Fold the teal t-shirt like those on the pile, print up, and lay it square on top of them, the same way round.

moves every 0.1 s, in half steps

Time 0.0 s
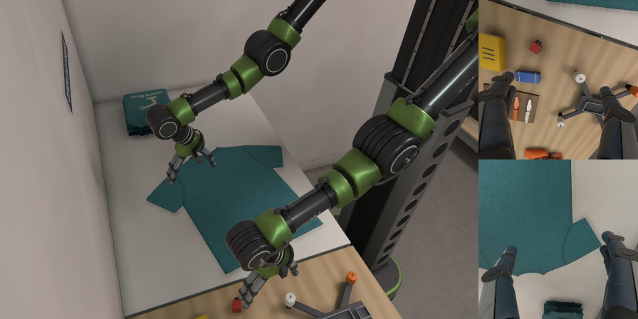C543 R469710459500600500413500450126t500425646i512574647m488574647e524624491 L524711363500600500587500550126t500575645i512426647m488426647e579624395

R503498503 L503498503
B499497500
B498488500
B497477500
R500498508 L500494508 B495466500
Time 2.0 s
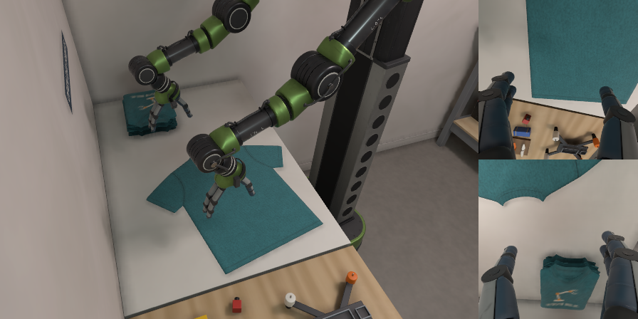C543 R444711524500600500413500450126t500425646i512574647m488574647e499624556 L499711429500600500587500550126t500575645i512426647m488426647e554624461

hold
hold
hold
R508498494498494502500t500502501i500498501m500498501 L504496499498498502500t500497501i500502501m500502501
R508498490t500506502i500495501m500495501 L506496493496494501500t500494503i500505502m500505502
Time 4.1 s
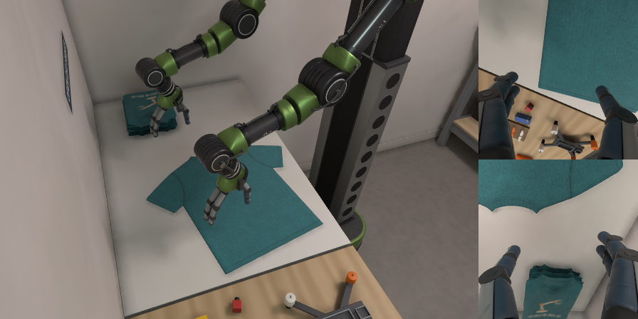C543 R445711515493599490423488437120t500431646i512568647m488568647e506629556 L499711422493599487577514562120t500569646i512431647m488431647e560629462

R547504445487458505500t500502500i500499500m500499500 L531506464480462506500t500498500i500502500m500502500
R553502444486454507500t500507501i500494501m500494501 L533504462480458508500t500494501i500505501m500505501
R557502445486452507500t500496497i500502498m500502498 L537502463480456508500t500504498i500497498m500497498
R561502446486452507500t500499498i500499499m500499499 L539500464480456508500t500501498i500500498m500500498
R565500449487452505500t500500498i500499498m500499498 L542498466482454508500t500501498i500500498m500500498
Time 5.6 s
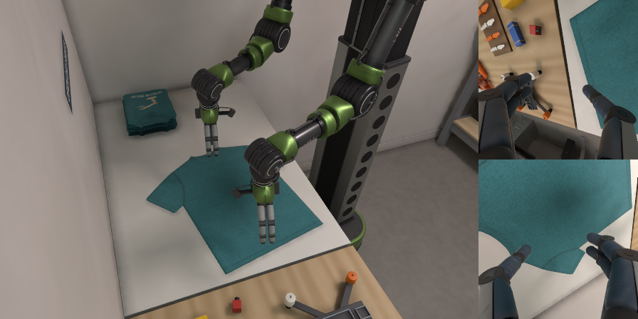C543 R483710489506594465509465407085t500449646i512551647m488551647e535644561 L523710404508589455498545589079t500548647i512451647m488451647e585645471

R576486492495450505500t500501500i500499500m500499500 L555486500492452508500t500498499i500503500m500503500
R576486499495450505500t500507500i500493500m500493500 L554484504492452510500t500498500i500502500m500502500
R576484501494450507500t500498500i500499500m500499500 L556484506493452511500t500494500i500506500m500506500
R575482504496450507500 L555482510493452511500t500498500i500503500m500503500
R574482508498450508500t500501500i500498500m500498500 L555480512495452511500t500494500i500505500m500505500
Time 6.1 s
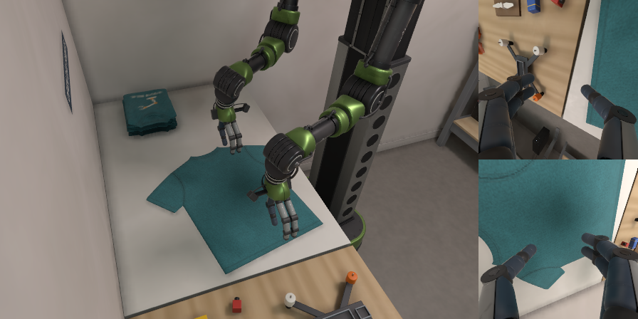C543 R499707488515593466544463418070t500457646i512544647m488544647e543648567 L535707404518587455463549579071t500544646i512456647m488456647e593648476

R573480512498450508500t500504500i500497500m500497500 L552480516495452511500t500485498i500511499m500511499
R571480514498450508500t500503500 L551480518497452512500t500500499i500501500m500501500
R569478520498450508500t500505500i500496500m500496500 L551478522497452512500t500494499i500506499m500506499
R567478523500452508500t500513498i500490499m500490499 L550478523499452514500t500502500i500501500m500501500
R564476525500452508500t500502500i500499500m500499500 L547476527499452514500i500502500
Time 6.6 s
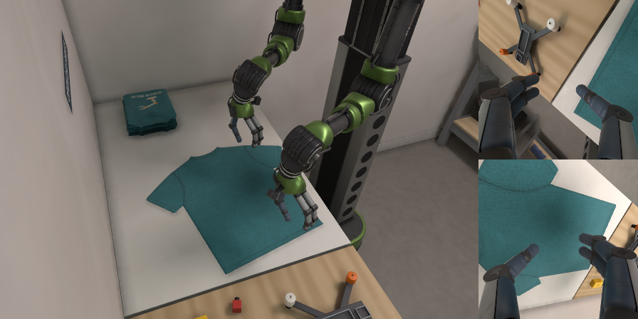C543 R514703490521594472571466439057t500464645i512538647m488538647e550650574 L546703408525588461436546561055t500536645i512464646m488464646e601650483

R563476528500452508500t500509498i500492499m500492499 L547476529499452514500t500499501i500503501m500503501
R561474530500452508500t500498500i500498500m500498500 L544474530501452515500t500495500i500503500m500503500
R558472533502452511500t500501500i500496500m500496500 L544474532501452515500t500497500i500503500m500503500
R553470537502452511500t500501500i500499500m500499500 L542472534503452515500t500495499i500505499m500505499
R553470538502452511500t500508499i500496499m500496499 L539472535502454517500t500488497i500511498m500511498
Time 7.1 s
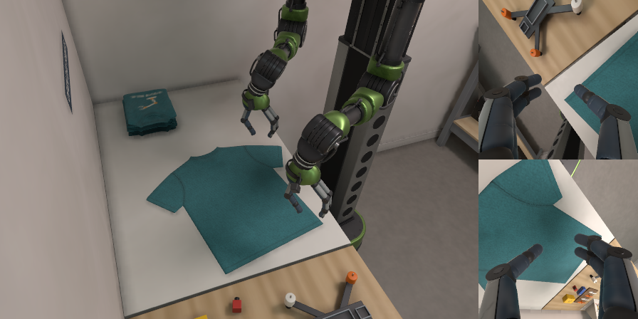C543 R526698496522595480590472466048t500468645i512533646m488533646e554651583 L555698413527591470415537536049t500533645i512467646m488467646e608651490

R549468540502452511500t500501500i500499500m500499500 L537470537504454517500t500499500i500501500m500501500
R546468541503452513500t500508499i500492499m500492499 L534468540504454517500t500492499i500507499m500507499
R541466544503452513500t500501501i500498501m500498501 L532466542506456518500t500501502i500501501m500501501
R539466544503454513500t500503501i500496501m500496501 L530464541506456520500t500496500i500504500m500504500
R535464545503454515500i500497501m500497501 L528464541506456520500t500500501i500501501m500501501
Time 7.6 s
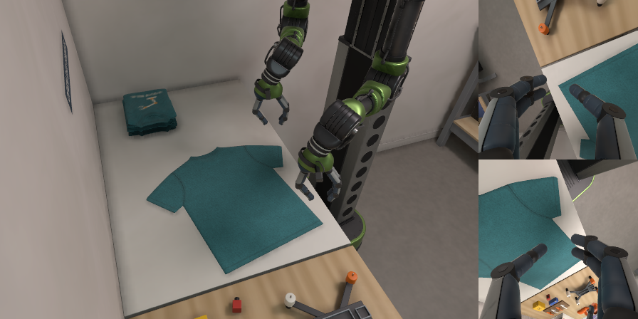C543 R534692504519598489598481497037t500474645i512528646m488528646e557651593 L561692421523595481404525508034t500526645i512474646m488474646e615651499

R533462546505454515500t500506499i500495499m500495499 L525462545508456520500t500494499i500504500m500504500
R530460548505454515500t500501500i500497500m500497500 L523460544508456520500t500486495i500511497m500511497
R526458547505456515500i500499500m500499500 L519458543507458522500t500498500i500502500m500502500
R524458548504458517500t500498501 L517458543507460522500t500506502i500497501m500497501
R519458545504460517500 L515458542510462521500
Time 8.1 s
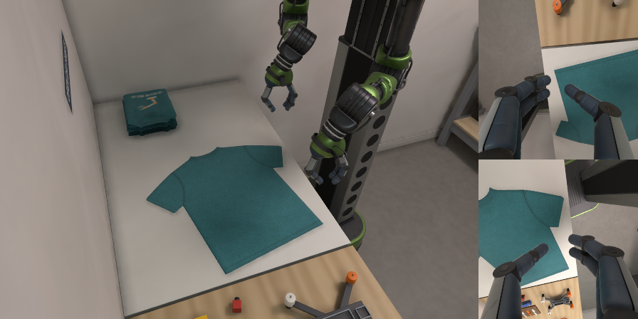C543 R540685512511599496597490524031t500476645i512524646m488524646e557650603 L565685429514599491402512483021t500518643i512480645m488480645e620650508

R516462540503466515500t500499500 L512460538508466518500
R513466536503470513500 L509464533509472516500
R508472528502476511500 L506470526505476513500
R507478522502480509500 L505476522506482512500
R505484515501486504500 L505482515504486509500
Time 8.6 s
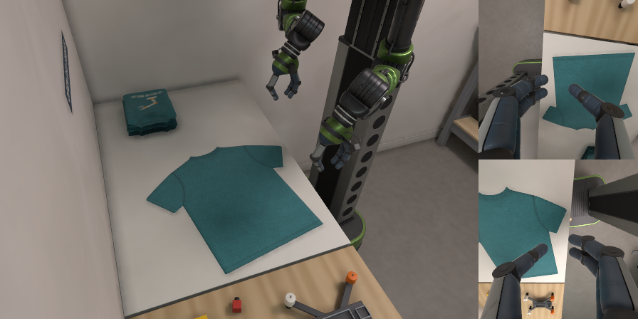C543 R542678520501600499589499546032t500475645i512524646m488524646e556649610 L567678436502600499408502462032t500525645i512476646m488476646e623648514

R506488510502490502500 L504488509
hold
R503496503 L502496502
hold
hold
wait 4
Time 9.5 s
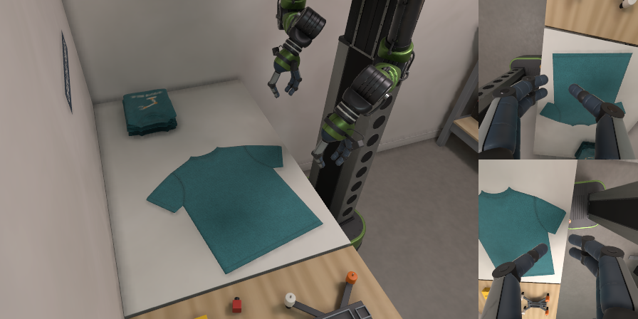C543 R543676521500600500587500550032t500475645i512524646m488524646e556649611 L567676437500600500409500458032t500525645i512476646m488476646e624648515

R500502500 L502502500
R500510500e500510500 L502508500e502510502
R502520500e500522500 L502520502e502522502
R502534502e500536500 L502534502e502536502
R502548502e500546502 L502548502e502546502
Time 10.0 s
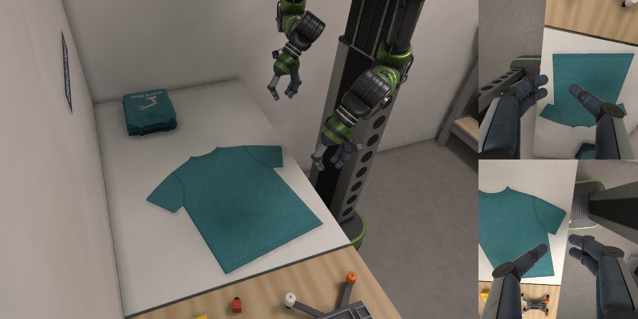C543 R543680521500600500587500550032t500475645i512524646m488524646e556651611 L567680437500600500409500458032t500525645i512476646m488476646e624651516

R502560502e499552504 L502560500e501552504
R500566500e499554504 L502566500e501554504
R500562500e499554504 L502562500e502554502
R500558500e500554502 L502558500e502554502
R502552500e500554502 L500552502e500554500
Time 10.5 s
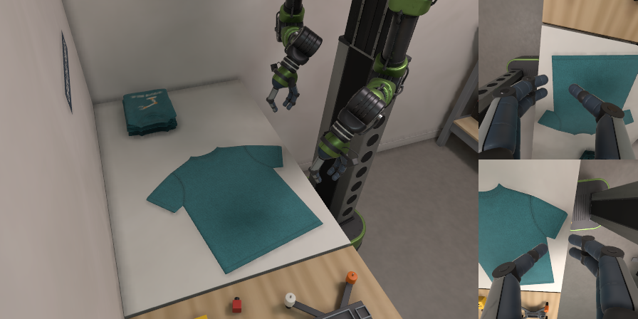C543 R543692521500600500587500550032t500475645i512524646m488524646e556662612 L567692437500600500409500458032t500525645i512476646m488476646e624661516

R502554502e500554502 L500552502e502554500
R502552502e500554500 L500552502e500554500
R502554502e500554502 L502554500e500554502
R502552500e500554500 L502552500e500554500
R500552500e500554500 L502552500e500554500
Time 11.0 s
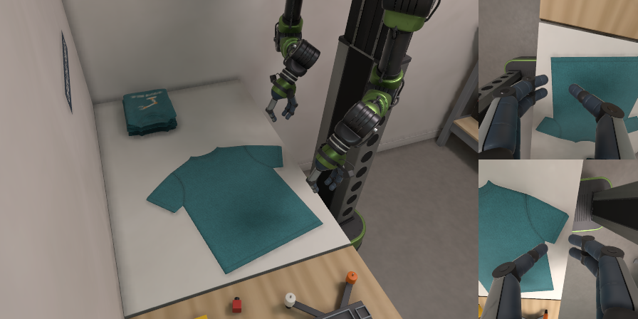C543 R543703521500600500587500550032t500475645i512524646m488524646e556673612 L567703437500600500409500458032t500525645i512476646m488476646e624672516

R500552500e500554500 L502552500e500554500
R500552500e500554500 L500550500e500554500
R502552500e500554500 L500552502e500554500
R502552500e500554500 L500552502e500554500
R502554502e500554502 L502554502e502554502
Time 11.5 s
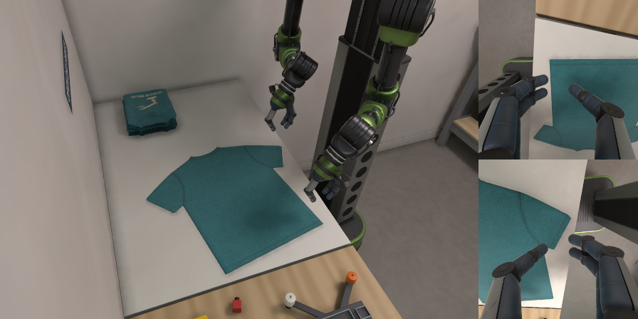C543 R543714521500600500587500550032t500475645i512524646m488524646e556683612 L567714437500600500409500458032t500525645i512476646m488476646e624682516

R500554502e500554502 L502554500e500554502
R500552502e500554500 L502552500e500554500
R500552500e500554500 L500550500e500554500
R502548500e500554498 L500548500e500554500
R502542500e499554496 L500542500e498554498
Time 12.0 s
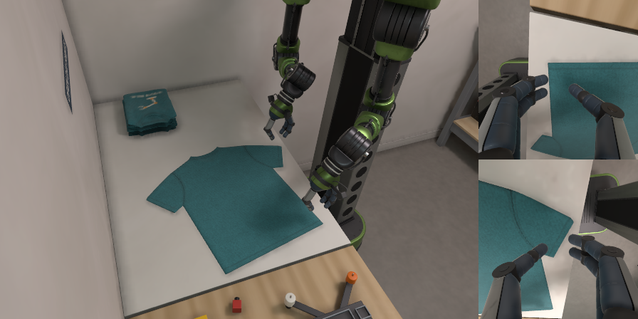C543 R543723521500600500587500550032t500475645i512524646m488524646e556694612 L567723437500600500409500458032t500525645i512476646m488476646e624693516

R502532500e499548496 L502532500e498548498
L502520500
hold
hold
hold
L500500502
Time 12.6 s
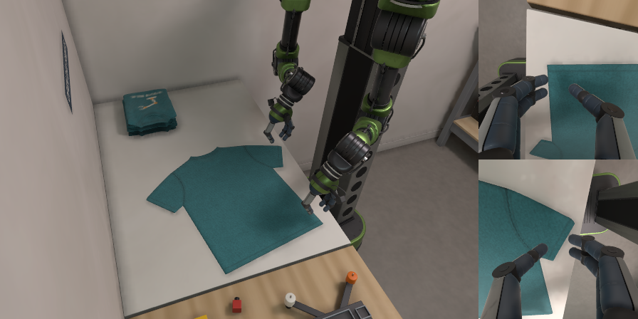C543 R543727521500600500587500550032t500475645i512524646m488524646e556700611 L567727437500600500409500458032t500525645i512476646m488476646e624699516

hold
hold
R500508502 L500506500
R500514502 L500512500
R497526503 L498524502
R495534505 L498534502500498500500
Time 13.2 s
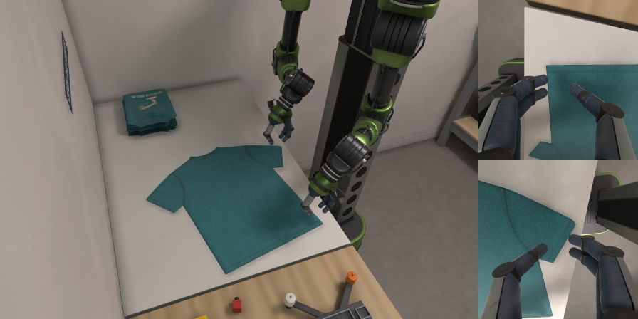C543 R542730521500600500587500550032t500475645i512524646m488524646e556700612 L567730437500600500409500458032t500525645i512476646m488476646e624699516

R495542505 L496542501
R494544507 L496544501
R495546505 L496544501
R495544505 L496544499
R497538505 L496538499
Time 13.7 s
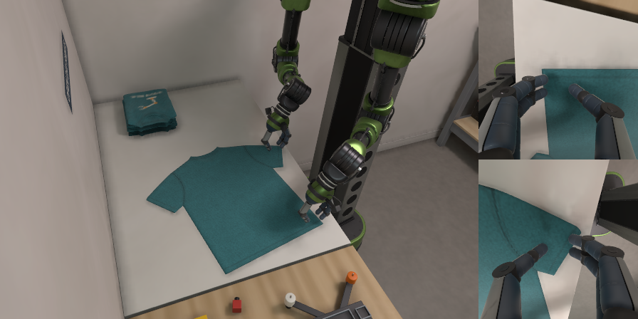C543 R541738522500600500587500550032t500475645i512524646m488524646e556699615 L566738437500600500409500458032t500525645i512476646m488476646e625699517

R497528503 L496528499
R497518503500500502500
L500508500
hold
hold
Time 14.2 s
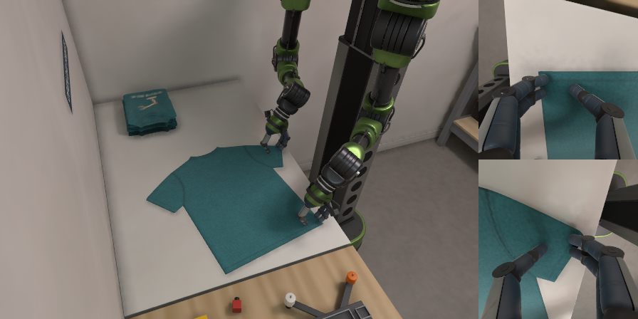C543 R541741523499600500587500550032t500475645i512524646m488524646e556699617 L566741437500600500409500458032t500525645i512476646m488476646e625698517

R502500500
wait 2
R500502500 L500500502
R500504500 L500504502
R500506500 L500506502
R502506500 L502506500
R502506500 L502506500
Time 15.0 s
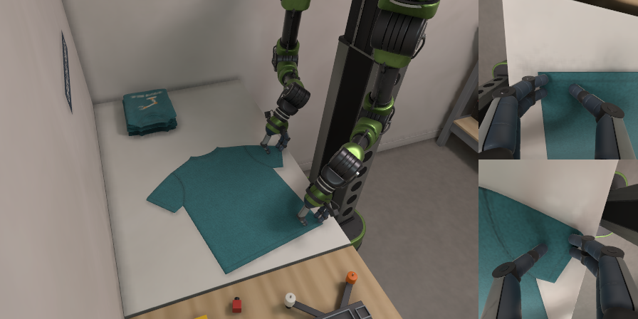C543 R541742523499600500587500550032t500475645i512524646m488524646e556699617 L565742437500600500409500458032t500525645i512476646m488476646e626698517

R502508502 L502506500
R500506502
hold
R500504500m500501501
Rt500500501 L500506500500500500500
Ri500501501
Li500499501
Lt500500501
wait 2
